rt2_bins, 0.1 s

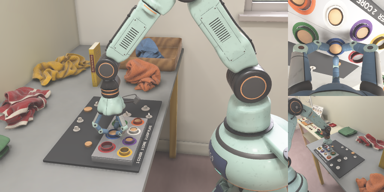R 419 -94 43, 0 0 -100, 45 89 0, 35, tips 0 -27 133, 21 12 133, -22 12 133. Base. Camera 484 840 633, -17 -88 -44, -98 20 -3

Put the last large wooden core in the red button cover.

0 128 128 128 128 128 128 177 128 128 128 128 128 128 128 128 128 128 128 128
